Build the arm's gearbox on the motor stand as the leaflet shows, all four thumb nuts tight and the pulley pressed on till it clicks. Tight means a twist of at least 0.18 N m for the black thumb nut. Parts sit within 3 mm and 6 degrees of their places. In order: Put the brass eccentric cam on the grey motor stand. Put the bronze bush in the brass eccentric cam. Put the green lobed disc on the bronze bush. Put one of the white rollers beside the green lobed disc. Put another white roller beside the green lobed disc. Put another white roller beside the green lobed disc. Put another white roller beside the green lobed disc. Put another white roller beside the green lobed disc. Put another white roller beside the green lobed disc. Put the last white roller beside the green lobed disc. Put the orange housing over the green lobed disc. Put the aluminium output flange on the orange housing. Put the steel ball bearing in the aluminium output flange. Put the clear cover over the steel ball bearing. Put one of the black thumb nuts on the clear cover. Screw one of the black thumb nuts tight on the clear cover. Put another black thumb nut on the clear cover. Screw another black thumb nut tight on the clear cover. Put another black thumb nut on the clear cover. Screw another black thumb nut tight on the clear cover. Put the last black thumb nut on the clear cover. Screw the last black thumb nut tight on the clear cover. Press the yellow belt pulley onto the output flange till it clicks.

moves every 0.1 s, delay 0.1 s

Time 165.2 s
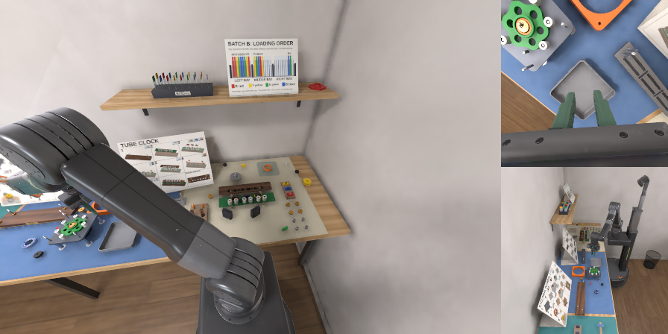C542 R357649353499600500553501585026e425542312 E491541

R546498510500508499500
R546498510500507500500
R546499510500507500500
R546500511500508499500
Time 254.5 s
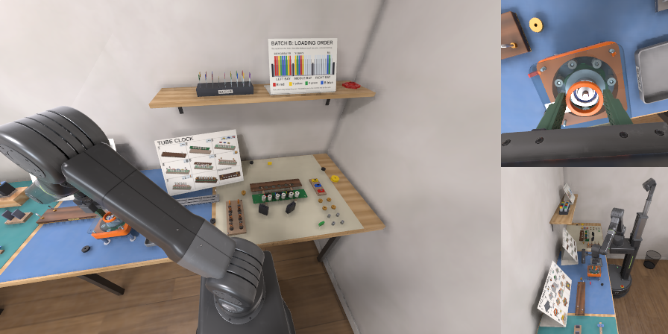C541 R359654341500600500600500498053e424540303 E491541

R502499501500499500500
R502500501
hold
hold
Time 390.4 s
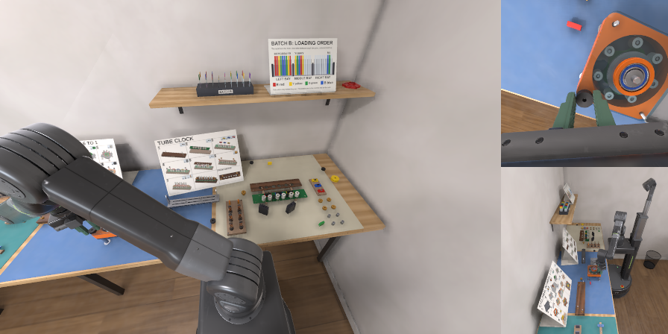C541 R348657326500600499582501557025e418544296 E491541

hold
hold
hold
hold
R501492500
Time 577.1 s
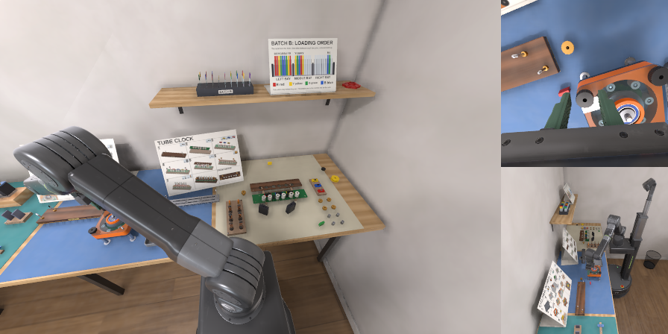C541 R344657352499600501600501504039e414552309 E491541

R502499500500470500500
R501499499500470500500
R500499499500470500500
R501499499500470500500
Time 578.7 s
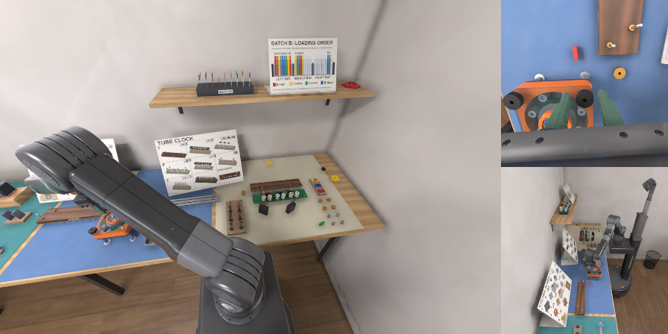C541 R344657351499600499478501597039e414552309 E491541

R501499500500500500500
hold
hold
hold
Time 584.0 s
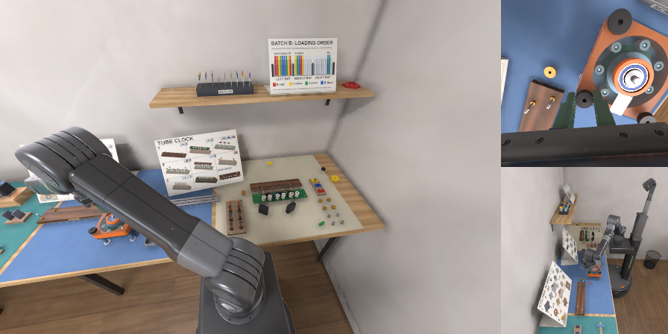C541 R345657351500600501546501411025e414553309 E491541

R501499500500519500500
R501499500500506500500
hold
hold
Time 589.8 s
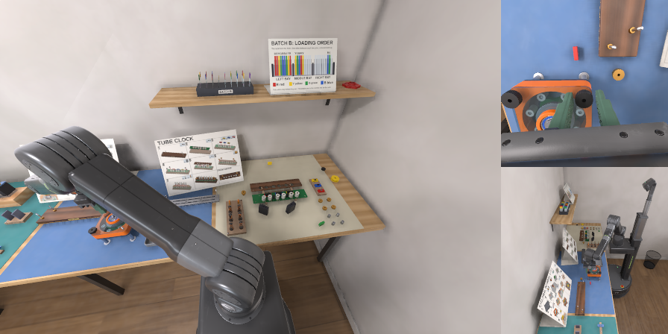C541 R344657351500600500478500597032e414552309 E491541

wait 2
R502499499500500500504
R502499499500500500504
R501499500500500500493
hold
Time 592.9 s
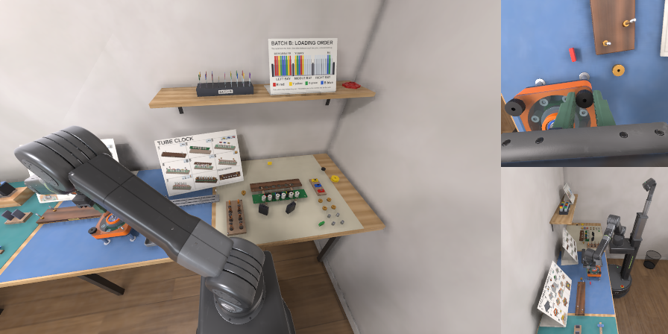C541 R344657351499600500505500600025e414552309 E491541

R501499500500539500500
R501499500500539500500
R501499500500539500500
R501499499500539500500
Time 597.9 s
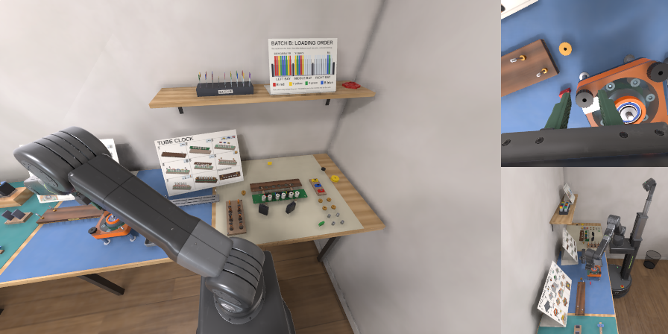C541 R345657351499600501600501498039e414552309 E491541

R501499500500470500500
R501499500500470500500
R501499500500470500500
R501499499500470500500
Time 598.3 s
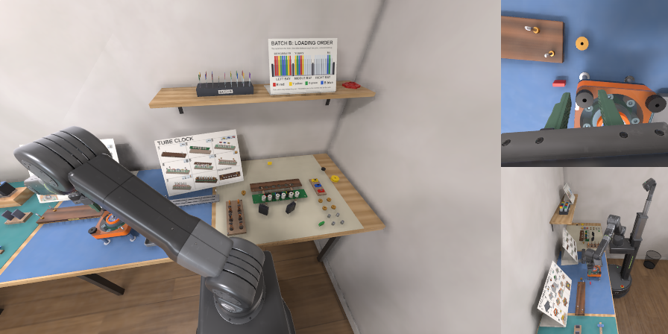C541 R345657352499600500591501542039e414552309 E491541

R501499499500469500500
R501499499500469500500
R501499500500470500500
R501499500500470500500
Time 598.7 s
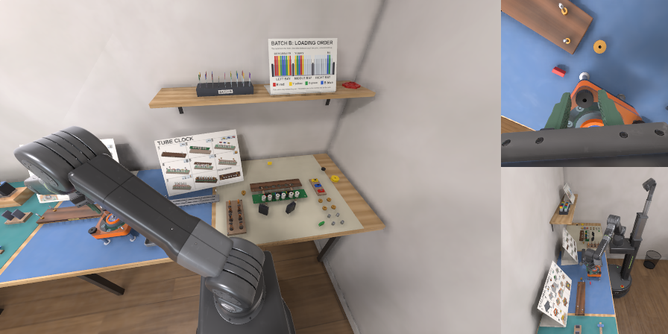C541 R344657352499600500562501579039e414552309 E491541

R501499500500470500500
R501499499500470500500
R501499499500470500500
R501499499500470500500
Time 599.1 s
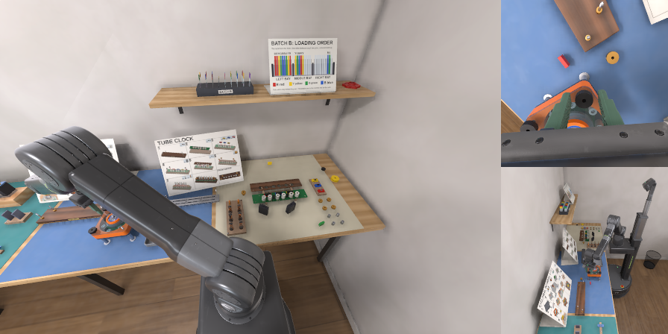C541 R344657352499600499520501598039e414553309 E491541

R501499499500470500500
R502499499500473500500
R502499500500485501500
hold
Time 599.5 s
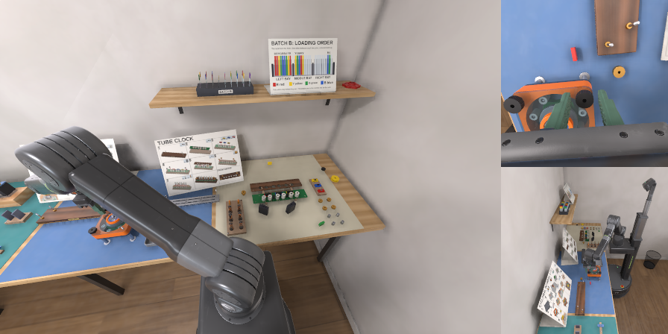C541 R344657351500600499479501598039e414552309 E491541

R501499500501500500500
hold
R501499498500500500500
R501499499
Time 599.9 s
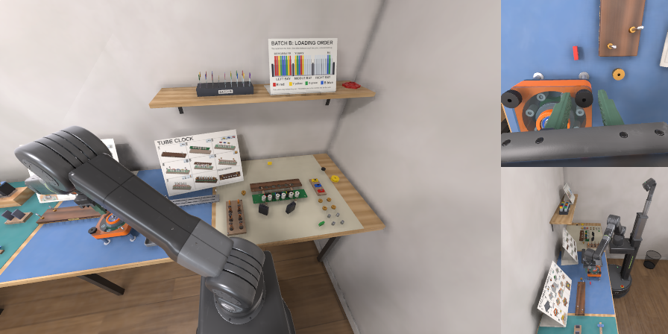C541 R344657351499600500478500598039e414552309 E491541

hold
hold
R501499499500500500493
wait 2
R501499500500500500504
R501499500500500500504
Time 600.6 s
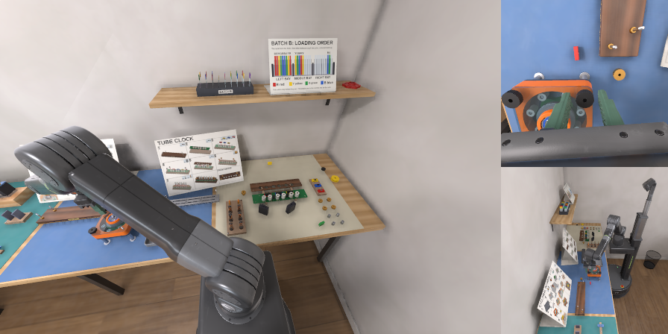C541 R344657351500600499478500597032e414552309 E491541

R501499500500500500493
hold
hold
R501499499500500500493
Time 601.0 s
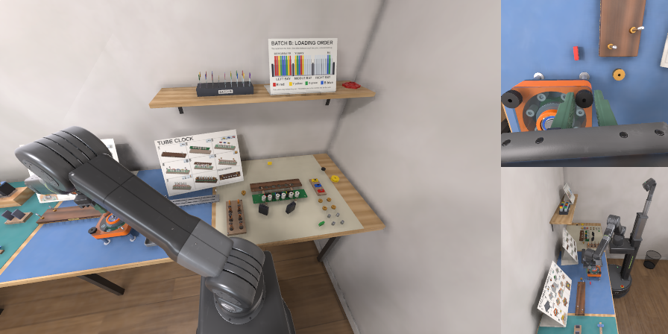C541 R344657351500600499478501597025e414553309 E491541

hold
hold
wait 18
R501499499500505501500
R501499499500520501500
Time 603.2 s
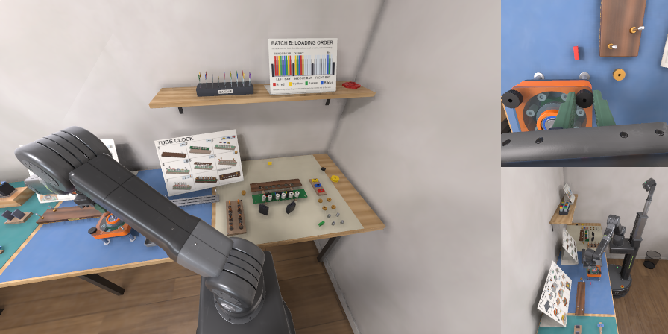C541 R344657351500600499479501598025e414552309 E491541

R501499499500533500500
R501499500500538500500
R501499500500539500500
R501499500500540500500
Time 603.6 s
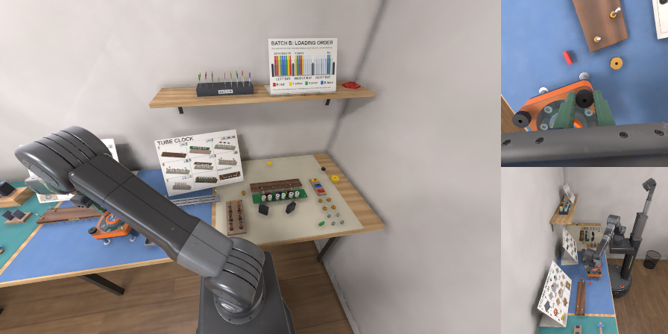C541 R344657351499600500527501596025e414552309 E491541

R501499500500539500500
R501499500500539500500
R501499500500539500500
R501499499500539500500
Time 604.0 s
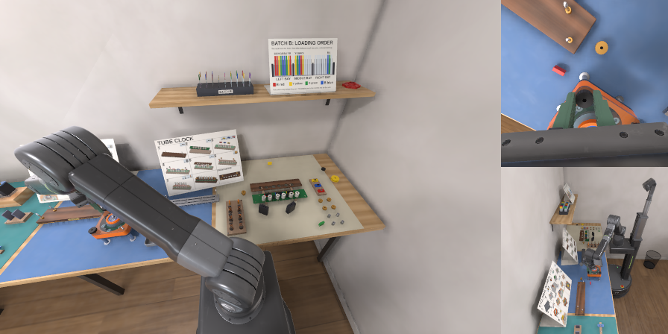C541 R344657352499600500577501564025e414552309 E491541

R501499499500539500500
R501499499500539500500
R501499500500539500500
R501499500500539500500
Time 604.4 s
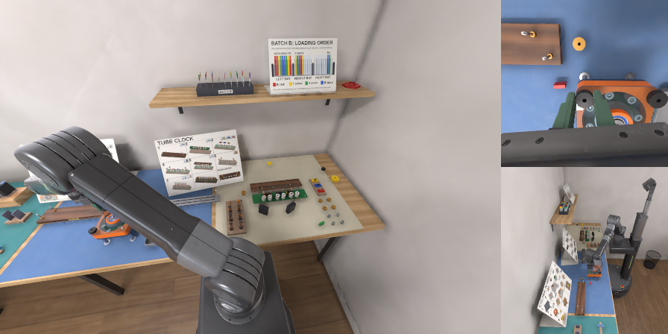C541 R345657352499600501600501510025e414553309 E491541

R501499500500539500500
R501499499500540500500
R501499499500540500500
R501499499500539500500
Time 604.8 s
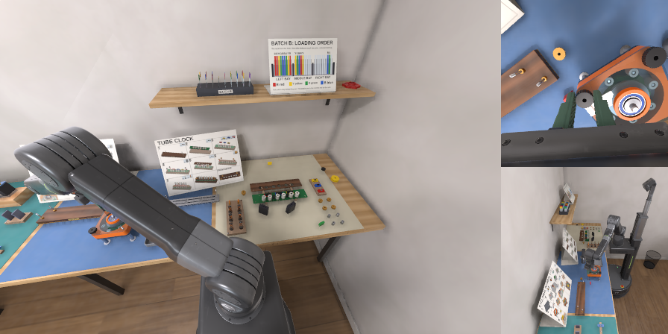C541 R345657352500600501587501451025e414553309 E491541

R501499499500539500500
R501499499500539500500
R501499499500539500500
R501499499500534500500
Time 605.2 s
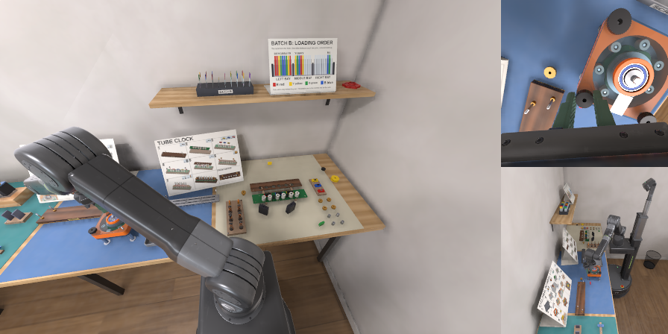C541 R345657351500600501545501411025e414553309 E491541

R501499499500519500500
hold
hold
R501499499500500501514
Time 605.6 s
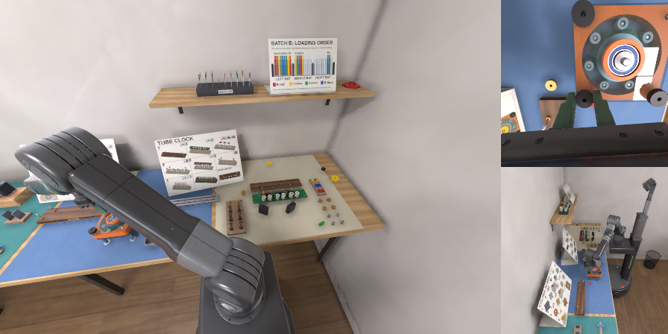C541 R345657351501600501522501402025e414553309 E491541

hold
R501499499500500500500
hold
hold
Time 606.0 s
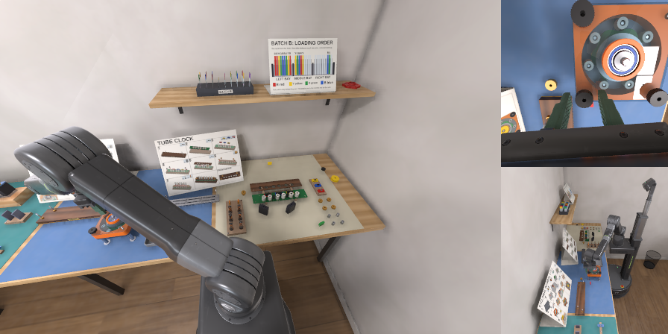C541 R345657351500600501522501402039e414553309 E491541

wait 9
R501499500500500500493
hold
hold
R502499499500500500504
R501499499500500500493
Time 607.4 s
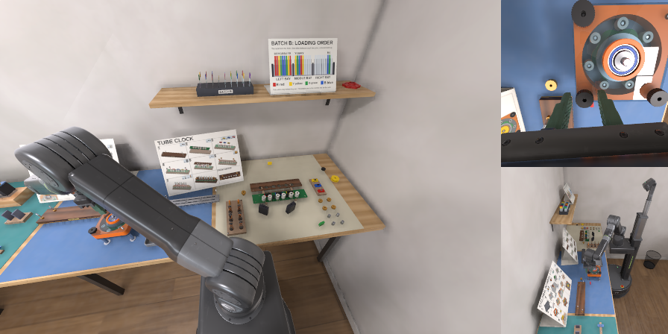C541 R345657351500600501522501402032e414553309 E491541

hold
hold
R502499500500500500504
R502499500500500500493
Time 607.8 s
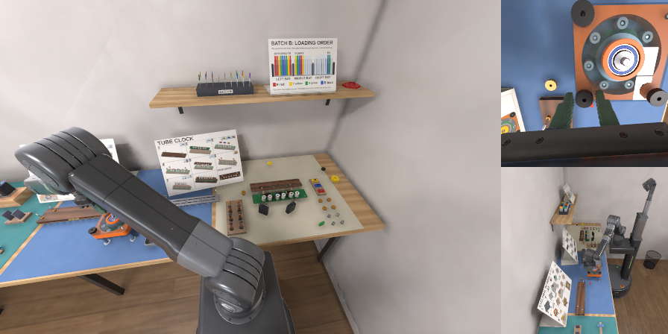C541 R345657351500600501522501402025e414553309 E491541

hold
R501499499
R501499499500500500504
hold
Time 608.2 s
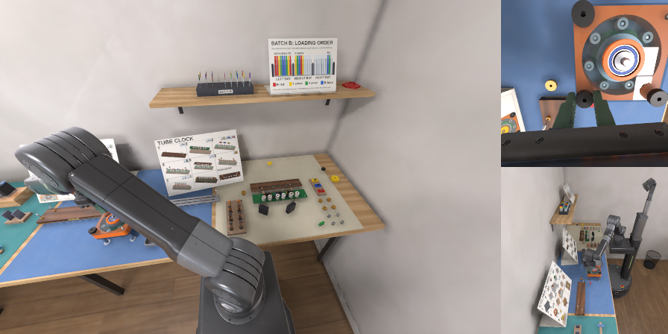C541 R345657351501600501522500402025e414553309 E491541

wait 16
R501499499500500500514
hold
hold
hold
hold
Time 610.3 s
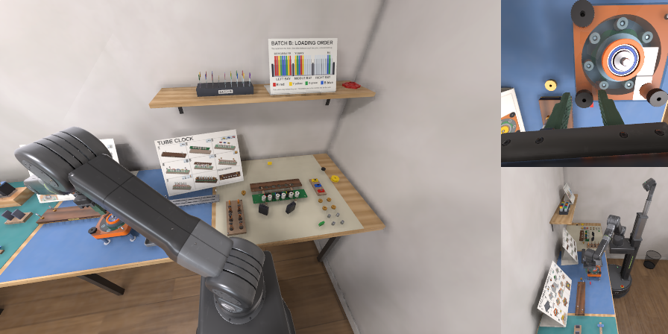C541 R345657351501600501522500402039e414553309 E491541

hold
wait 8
R501499500500496500500
R501499500500485500500
R501499500500474500500
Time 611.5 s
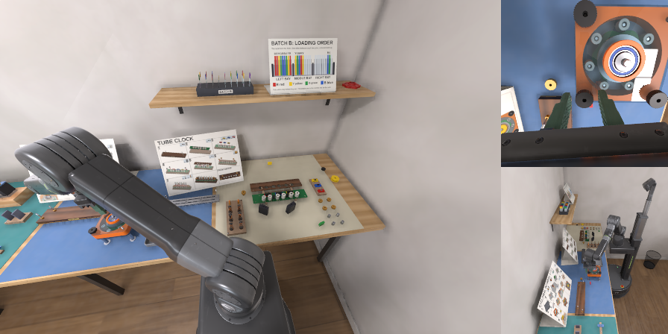C541 R345657351501600501528500404039e414553309 E491541

R501499499500470500500
R501499499500470500500
R501499499500470500500
R501499500500470500500
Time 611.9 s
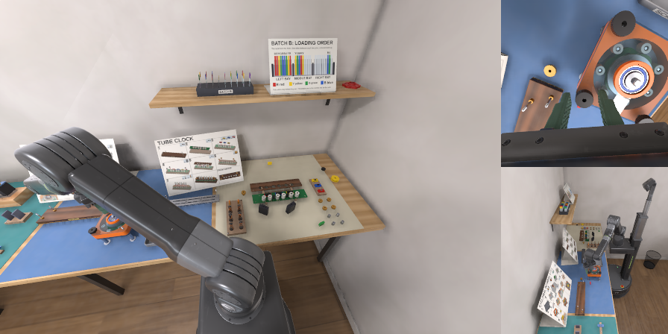C541 R345657351501600501571500429039e414553309 E491541

R501499500500469500500
R502499500500469500500
R502499500500470500500
R501499500500470500500
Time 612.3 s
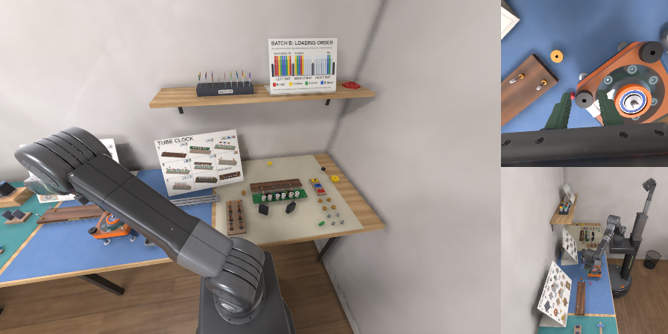C541 R345657352500600501595500469039e414553309 E491541

R501499499500470500500
R501499499499470500500
R501499499499470500500
R501499500500470500500
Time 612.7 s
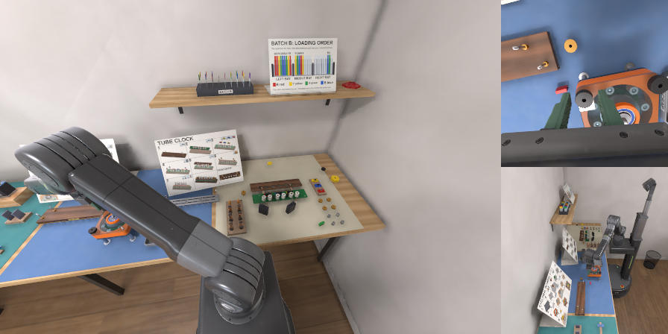C541 R345657352500600500599500515039e414553309 E491541

R501499499500470500500
R501499499500470500500
R501499499500470500500
R501499500500469500500
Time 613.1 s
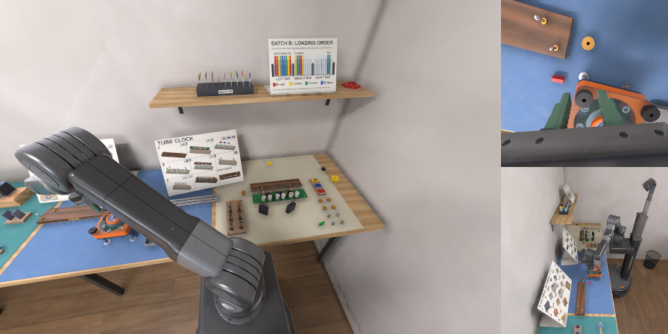C541 R345657352500600500582500557039e414553309 E491541

R501499500500469500500
R501499500500470500500
R501499499500470500500
R501499499500470500500
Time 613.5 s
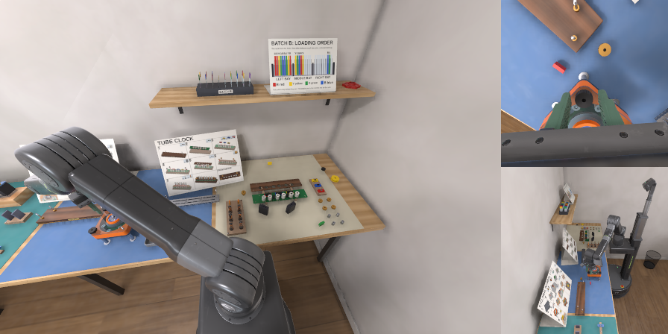C541 R345657352500600500547500588039e414553309 E491541

R501499499500470500500
R501499499500470500500
R501499499500470500500
R501499500500470500500
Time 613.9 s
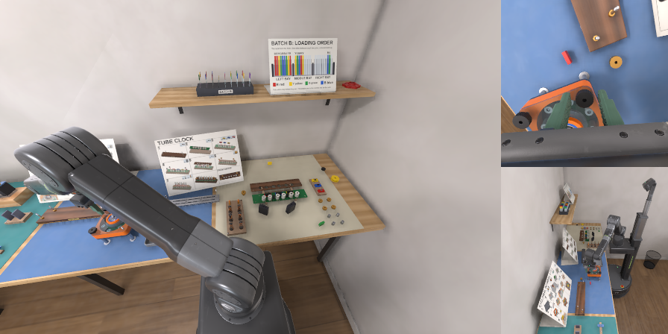C541 R344657351500600500503500600039e414553309 E491541

R501499500500473500500
R502499500500485500500
hold
R501499499
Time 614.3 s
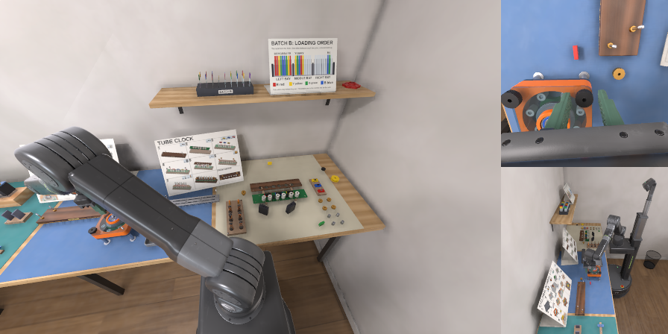C541 R345657351500600500478500598039e414553309 E491541

hold
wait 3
R501499499500500501493
hold
hold
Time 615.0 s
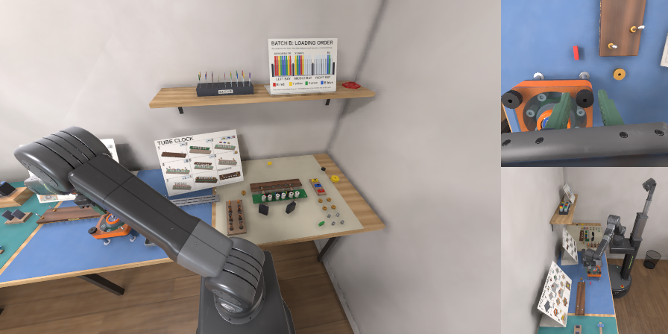C541 R345657351500600500478500598031e414552309 E491541

R501499500500500500493
hold
R501499499500500500493
hold
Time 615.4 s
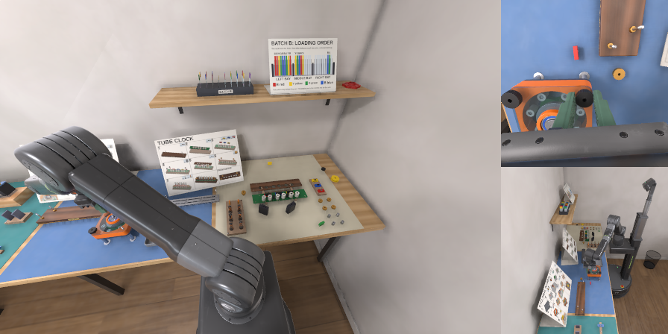C541 R345657351500600500478500598025e414552309 E491541

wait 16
R501499500
hold
hold
R501499499500502500500
R501499499500507500500
R501499499500513500500
R501499500500515500500
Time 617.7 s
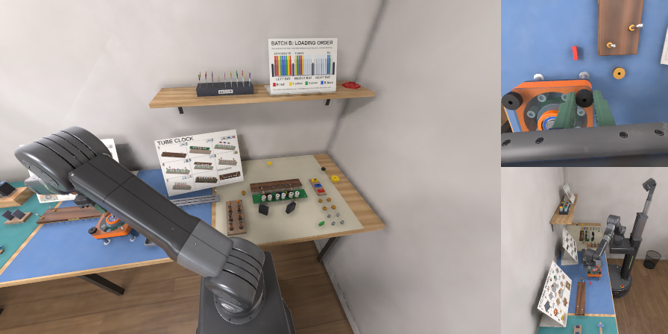C541 R344657351500600500485500599025e414553309 E491541

R501499500500515500500
R501499500500515500500
R501499500500515500500
R501499500500515500500
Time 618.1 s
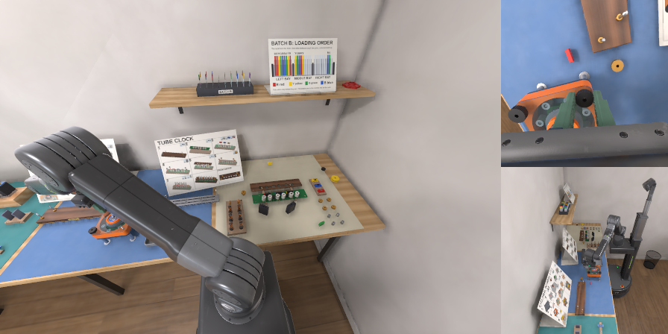C541 R344657352500600500509500600025e414553309 E491541

R501499499500515500500
R501499499500515500500
R501499499500515500500
R501499500500515500500
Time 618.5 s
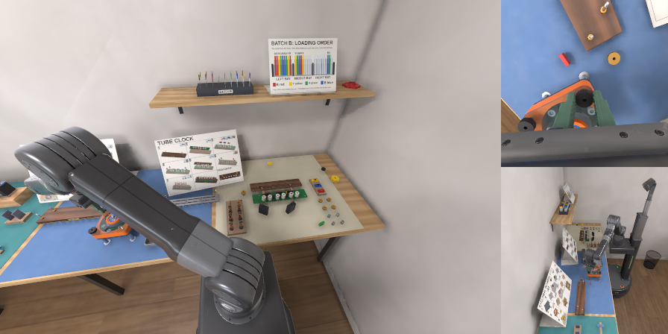C541 R345657351500600500531500595025e414553309 E491541

R501499500500515500500
R501499500500516500500
R501499500500516500500
R501499499500515500500
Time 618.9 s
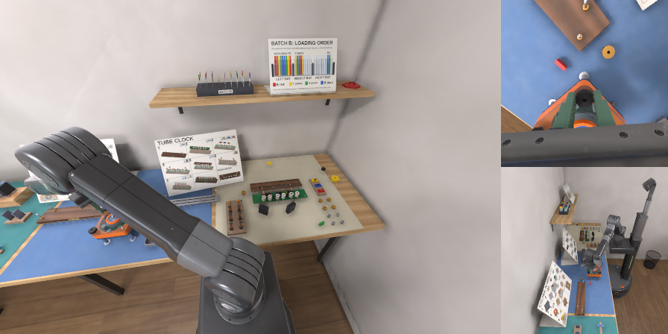C541 R345657352500600500550500586025e414553309 E491541

R501499499500515500500
R501499499500515500500
R501499499500513500500
R501499499500507500500
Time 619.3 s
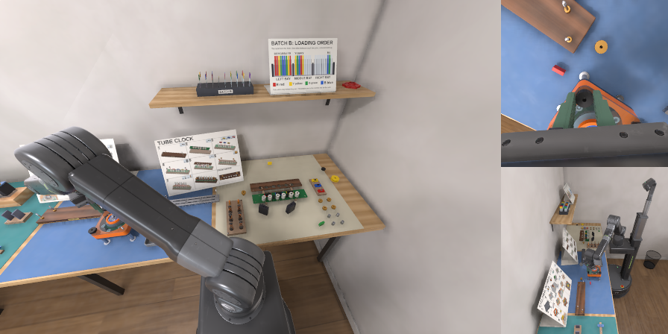C541 R345657351500600500569500572025e414553309 E491541

hold
hold
R501499500500505500500
R501499500500518500500
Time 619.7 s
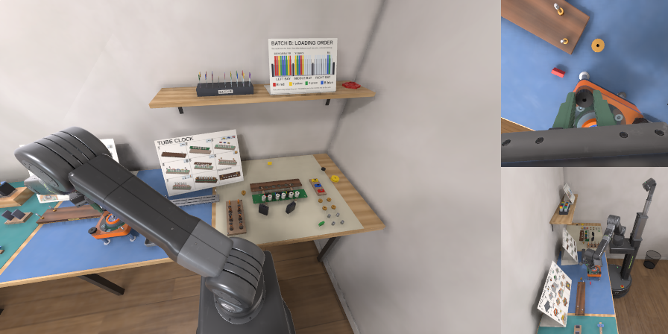C541 R345657351500600500574500567025e414553309 E491541

R501499500500531500500
R501499499500536500500
R501499499501536500500
R501499499501536500500
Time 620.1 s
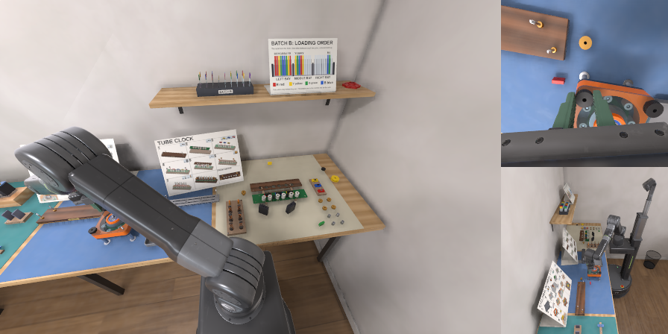C541 R345657352500600500596500527025e414553309 E491541

R501499499500537500500
R501499500500537500500
R501499500500536500500
R501499500500536500500
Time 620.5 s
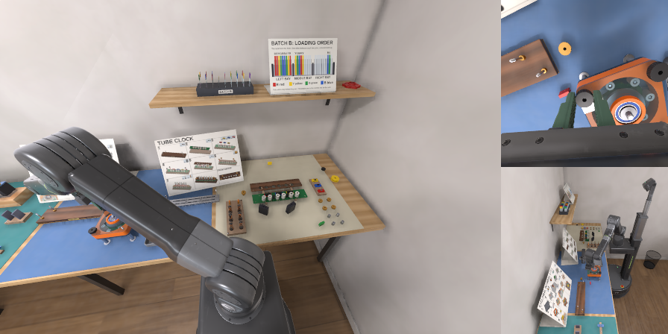C541 R345657351500600501598500479025e414553309 E491541

R501499500500537500500
R501499500500537500500
R501499499500536500500
R501499499500536500500
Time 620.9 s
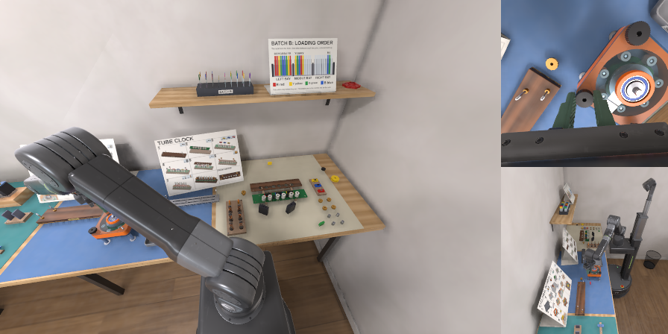C541 R345657351500600500567500425025e414553309 E491541

R501499499500537500500
R501499499500532500500
R501499499501518500500
hold
